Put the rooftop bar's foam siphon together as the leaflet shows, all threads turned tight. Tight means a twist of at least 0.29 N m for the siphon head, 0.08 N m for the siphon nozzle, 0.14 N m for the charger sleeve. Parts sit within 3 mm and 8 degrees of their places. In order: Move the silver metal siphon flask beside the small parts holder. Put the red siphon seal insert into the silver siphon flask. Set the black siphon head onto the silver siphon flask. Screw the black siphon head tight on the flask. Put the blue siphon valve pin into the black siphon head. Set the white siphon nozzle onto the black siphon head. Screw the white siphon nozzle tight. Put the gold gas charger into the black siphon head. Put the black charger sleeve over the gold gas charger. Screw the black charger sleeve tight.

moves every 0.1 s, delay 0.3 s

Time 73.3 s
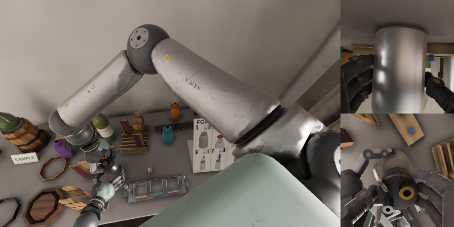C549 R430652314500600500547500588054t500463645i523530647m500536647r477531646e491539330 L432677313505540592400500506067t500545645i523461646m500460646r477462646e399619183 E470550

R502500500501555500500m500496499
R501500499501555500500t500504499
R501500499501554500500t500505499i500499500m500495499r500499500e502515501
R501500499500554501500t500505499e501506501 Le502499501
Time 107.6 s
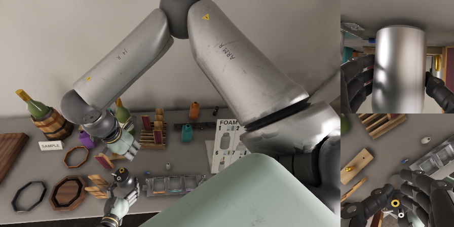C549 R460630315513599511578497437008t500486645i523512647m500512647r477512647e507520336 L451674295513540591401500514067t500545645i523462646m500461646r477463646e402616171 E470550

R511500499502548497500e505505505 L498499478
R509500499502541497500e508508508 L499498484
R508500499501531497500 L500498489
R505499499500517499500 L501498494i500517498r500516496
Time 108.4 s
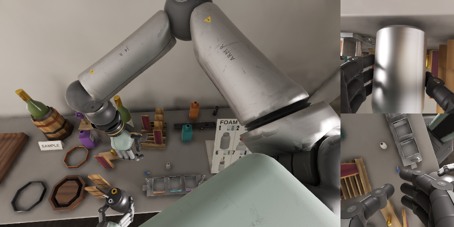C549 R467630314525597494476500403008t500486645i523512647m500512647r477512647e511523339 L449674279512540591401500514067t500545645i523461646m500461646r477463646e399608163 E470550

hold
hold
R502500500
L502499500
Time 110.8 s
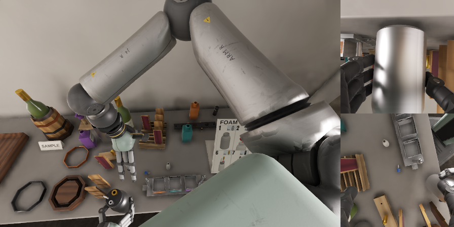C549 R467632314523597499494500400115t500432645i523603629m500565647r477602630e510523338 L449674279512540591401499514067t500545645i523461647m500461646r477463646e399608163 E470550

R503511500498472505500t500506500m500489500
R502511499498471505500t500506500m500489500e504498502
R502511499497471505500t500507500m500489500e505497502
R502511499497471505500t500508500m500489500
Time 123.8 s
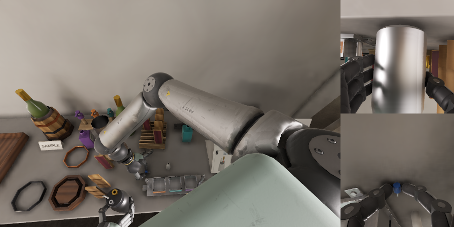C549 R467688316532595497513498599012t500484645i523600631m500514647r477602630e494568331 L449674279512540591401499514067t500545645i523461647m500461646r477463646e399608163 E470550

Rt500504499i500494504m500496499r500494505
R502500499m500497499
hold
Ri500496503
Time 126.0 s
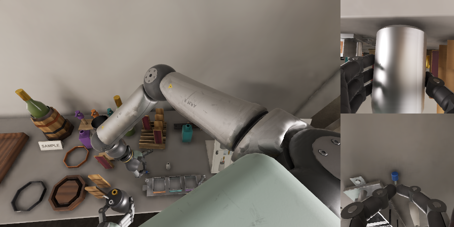C549 R467681316532595498512498599002t500489644i523597634m500508646r477598633e495562333 L449674279512540591401499514067t500545645i523461647m500461646r477463646e399608163 E470550

R504498499501500512500t500494500m500506500
R505496498501500520500t500492500m500508500
R505495497501500522500i500502498m500507500
R504495497501500519500i500503497
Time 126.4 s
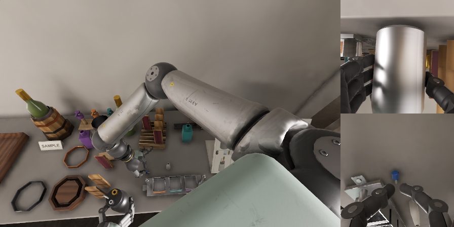C549 R467681316525597498512498599008t500486645i523601631m500512647r477602630e500561337 L450674279512540591401499514067t500545645i523461647m500461646r477463646e400608163 E470550

hold
R501499499500500503500
hold
hold
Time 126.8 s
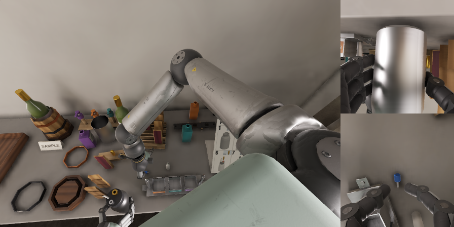C549 R467679315500600500513500599021t500480645i523600631m500519647r477601630e514558345 L449674279512540591401499514067t500545645i523461647m500461646r477463646e399608163 E470550

hold
hold
Rt500495501m500505501
Rt500480505m500520505
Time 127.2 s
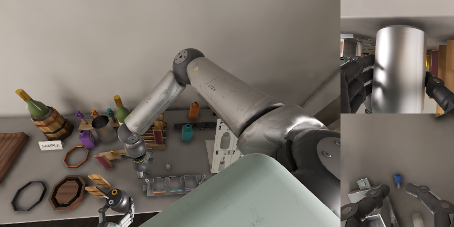C549 R467679315500600500513500599021t500480645i523600631m500519647r477601630e515558345 L449674279512540591401499514067t500545645i523461647m500461646r477463646e399608163 E470550

Rt500464505m500539504
Rt500452499m500544499
Rt500461496m500537495
Rm500522495
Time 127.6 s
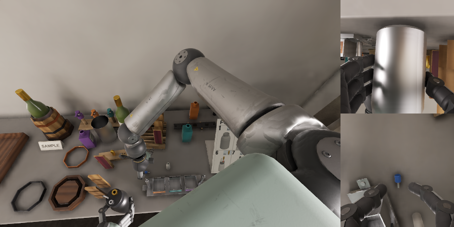C549 R467679315500600500513500599054t500465650i523600631m500537651r477601630e515558345 L449674279512540591401499514067t500545645i523461647m500461646r477463646e399608163 E470550

R501499499t500485495
Rt500492497
Rt500497499i500502498m500500499
Rt500503500m500496500
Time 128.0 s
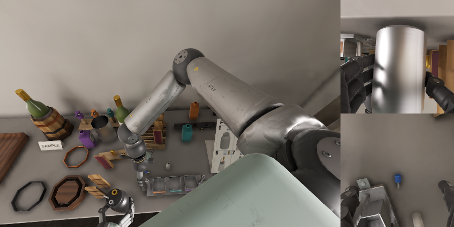C549 R467679315500600500513500599126t500428646i523600631m500573647r477601630e515558345 L449674279512540591401499514067t500545645i523461647m500461646r477463646e399608163 E470550

R501500500t500507500m500492500
Rt500510500m500490500
Rt500511500i500503497m500489500
Rt500509500m500490500
Rt500508500m500489500
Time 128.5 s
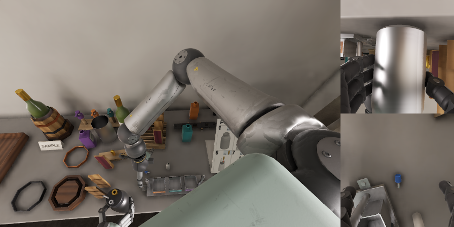C549 R467679315500600500513500599119t500430646i523599632m500567647r477601630e515558345 L449674279512540591401499514067t500545645i523461647m500461646r477463646e399608163 E470550

Rt500506499m500489500
Rt500506499m500489500
Rt500506499m500489496
Rt500508500m500488492
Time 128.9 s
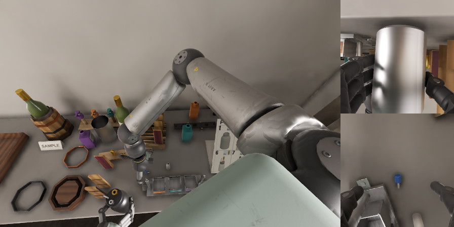C549 R467679315500600500513500599096t500440646i523599632m500554647r477601630e515558345 L449674279512540591401499514067t500545645i523461647m500461646r477463646e399608163 E470550

Rt500508500m500488488
Rt500509498m500489487
Rt500509495m500490491
Rt500509492m500490495
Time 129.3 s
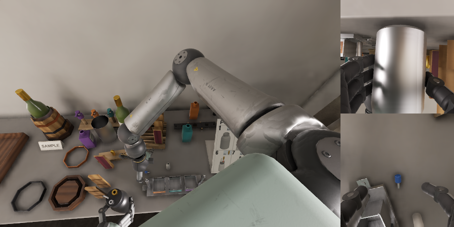C549 R467679315500600500513500599074t500447645i523599632m500539642r477601630e515558345 L449674279512540591401499514067t500545645i523461647m500461646r477463646e399608163 E470550

Rt500509490m500490499
Rt500510488m500495500
Rt500510491m500495500
Rt500509494
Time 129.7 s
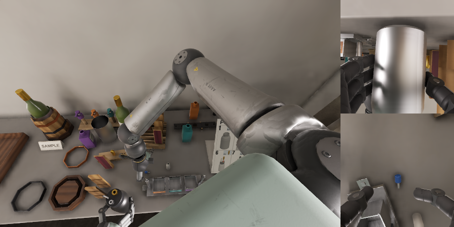C549 R467679315500600500513500599050t500458640i523599632m500527631r477601630e515558345 L449674279512540591401499514067t500545645i523461647m500461646r477463646e399608163 E470550

Rt500508498
Rt500506500
Rt500507501
Rt500503500m500498499r500501499
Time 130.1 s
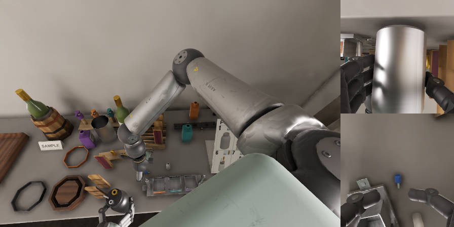C549 R467679315500600500513500599033t500470629i523599632m500521631r477601630e515558345 L449674279512540591401499514067t500545645i523461647m500461646r477463646e399608163 E470550

Rt500499500m500499500
Rt500502500
Rt500501499m500498499
R501500499t500501500m500501500r500502498
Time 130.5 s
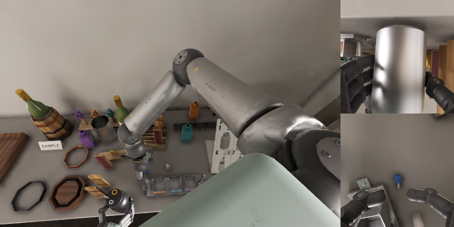C549 R467679315500600500513500599026t500476629i523599632m500519630r477601631e515558345 L449674279512540591401499514067t500545645i523461647m500461646r477463646e399608163 E470550

R501501499t500502500
Rt500502500
R502500500r500503497
R502500500
R501501500
hold
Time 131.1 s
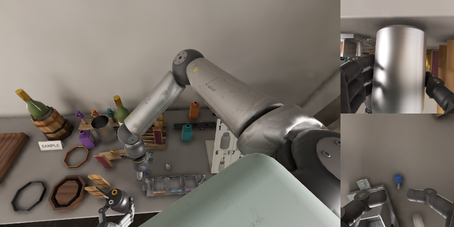C549 R467680315500600500513500599025t500477629i523599632m500520630r477600631e515558345 L449674279512540591401499514067t500545645i523461647m500461646r477463646e399608163 E470550

R501501499
R501501499
R501501499
R501501499
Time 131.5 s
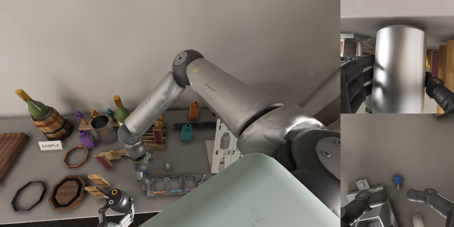C549 R467680315500600500513500599024t500478629i523599632m500520630r477601631e515559345 L449674279512540591401499514067t500545645i523461647m500461646r477463646e399608163 E470550

R502501500
R502501500
R501501500
R501501499
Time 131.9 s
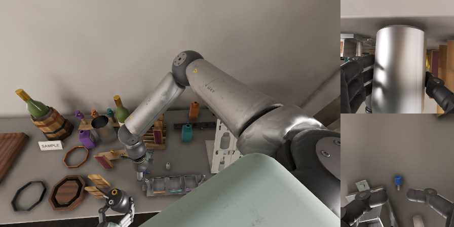C549 R467681315500600500513500599024t500478629i523599632m500520630r477601631e515559345 L449674279512540591401499514067t500545645i523461647m500461646r477463646e399608163 E470550

R501501499
R501501499
R501501500
R502501500
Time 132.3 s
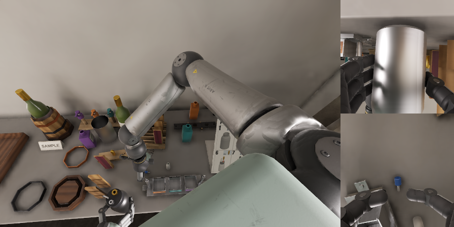C549 R467682315500600500513500599024t500478629i523599632m500520630r477601631e514560345 L449674279512540591401499514067t500545645i523461647m500461646r477463646e399608163 E470550

R502501500
R501501500
R501501500
hold
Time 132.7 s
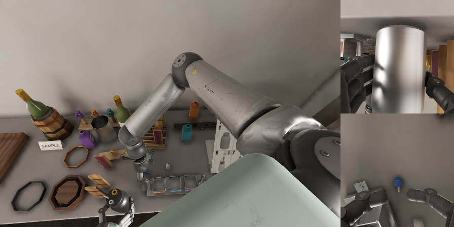C549 R467683315500600500513500599024t500478629i523599632m500520630r477601631e514561345 L449674279512540591401499514067t500545645i523461647m500461646r477463646e399608163 E470550

R501500499
R501500499
hold
R501501500
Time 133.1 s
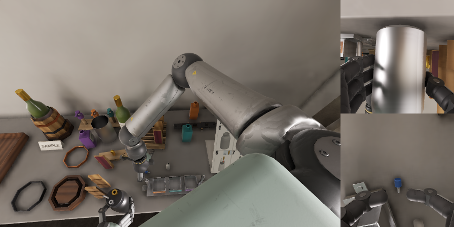C549 R467683315500600500513500599024t500478629i523599632m500520630r477601631e514561345 L449674279512540591401499514067t500545645i523461647m500461646r477463646e399608163 E470550

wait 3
R502500499
hold
hold
R501500500
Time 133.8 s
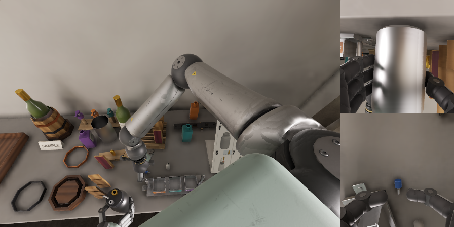C549 R467684315500600500513500599024t500478629i523599632m500520630r477601631e514562345 L449674279512540591401499514067t500545645i523461647m500461646r477463646e399608163 E470550

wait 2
R501506500501499499500
R502512500502499499500
R502513500502500500500
R502510500502500500500
R501506501
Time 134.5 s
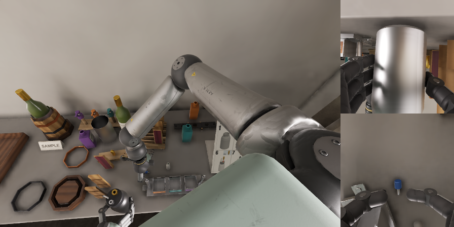C549 R467686315501600501512499599024t500478629i523599632m500520630r477601631e513564344 L449674279512540591401499514067t500545645i523461647m500461646r477463646e399608163 E470550

R501503500
R501502499
hold
hold
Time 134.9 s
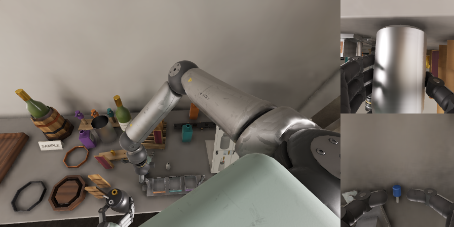C549 R468690316501600503512497599024t500478629i523599632m500520630r477601631e512566343 L449674279512540591401499514067t500545645i523461647m500461646r477463646e399608163 E470550

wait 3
R501499500
hold
hold
Li500518496
R501500500
hold
R501501499
hold
hold
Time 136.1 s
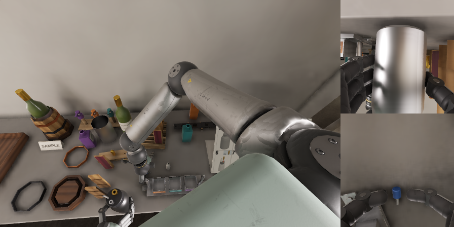C549 R467691316501600503512497599024t500478629i523599632m500520630r477601631e512566343 L449674279512540591401499514067t500545645i523462646m500461646r477463646e399608163 E470550

R501500500
R501501500
hold
hold
hold
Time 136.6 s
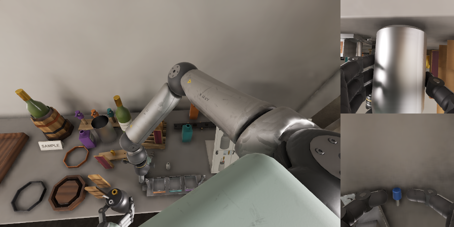C549 R467692316501600503512497599024t500478629i523599632m500520630r477601631e511567342 L449674279512540591401499514067t500545645i523462646m500461646r477463646e399608163 E470550

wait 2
R502500500
R502501500
hold
R501500499
R501501499
hold
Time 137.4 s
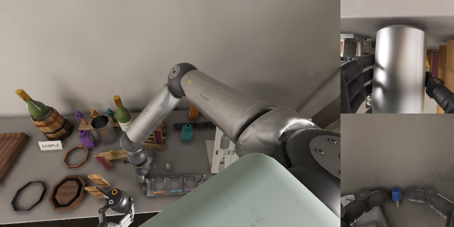C549 R468692316501600503512497599024t500478629i523599632m500520630r477601631e511567342 L449674279512540591401499514067t500545645i523462646m500461646r477463646e399608163 E470550

R501500500
R501500500
hold
hold
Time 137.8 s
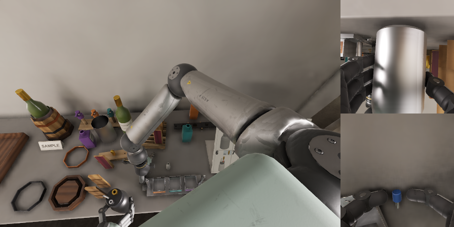C549 R467693316501600503512497599024t500478629i523599632m500520630r477601631e511568342 L449674279512540591401499514067t500545645i523462646m500461646r477463646e399608163 E470550

Rt500501500m500499500r500502498
Rt500505500m500495500
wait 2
Rt500503500m500495500
Rt500503500
Rt500503500m500495500
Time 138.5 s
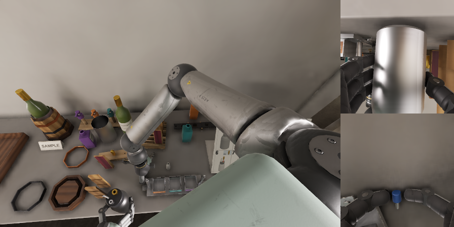C549 R467693316501600503512497599016t500482629i523599632m500516630r477600632e511568342 L449674279512540591401499514067t500545645i523462646m500461646r477463646e399608163 E470550

Rt500503500m500495500
Rt500504500m500495500
R501500500t500500499i500503497m500498499
R501501499t500502498i500500499m500496497r500499500
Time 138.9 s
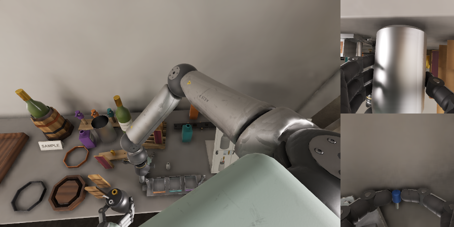C549 R467693316501600503512497599009t500485629i523599632m500511631r477600632e511568342 L449674279512540591401499514067t500545645i523462646m500461646r477463646e399608163 E470550

Ri500497502r500496503
R501500499t500503499i500496503m500494497r500495504
Ri500496503m500495498r500497503
hold
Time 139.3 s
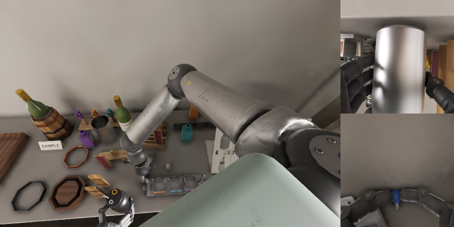C549 R467693316501600503512497599007t500485628i523596634m500511630r477596635e511568342 L449674279512540591401499514067t500545645i523462646m500461646r477463646e399608163 E470550

Rr500498502
hold
Ri500498502r500497502
hold
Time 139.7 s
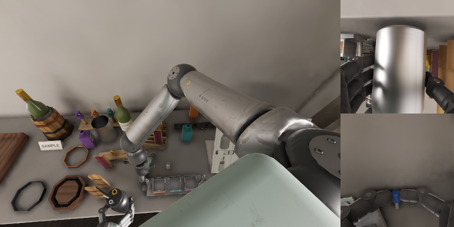C549 R467693316501600504512496599007t500485629i523594637m500510630r477594636e511568342 L449674279512540591401499514067t500545645i523462646m500461646r477463646e399608163 E470550

hold
hold
hold
hold
hold
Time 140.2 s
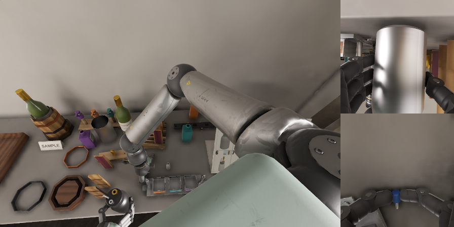C549 R467693316501600504512496599007t500485629i523594637m500510630r477592638e511568342 L449674279512540591401499514067t500545645i523462646m500461646r477463646e399608163 E470550

R501497499499500500500
R501495499
R501493499499500501500
R501491500
R501490500
R502490499
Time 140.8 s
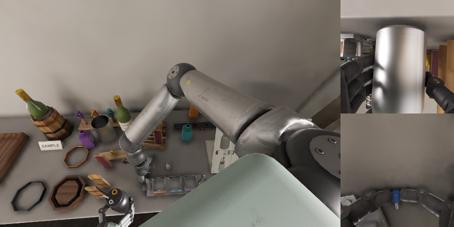C549 R468691316501600504512496599007t500485629i523592638m500510630r477588640e511567342 L449674279512540591401499514067t500545645i523462646m500461646r477463646e399608163 E470550

R501490500
R501489500
R501490500
R501492500
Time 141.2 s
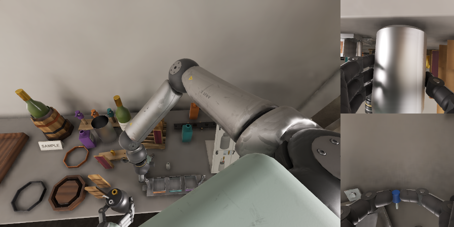C549 R467687316501600504512496599007t500485629i523592638m500510630r477588641e512564343 L449674279512540591401499514067t500545645i523462646m500461646r477463646e399608163 E470550

R501494500
R501495499
hold
hold
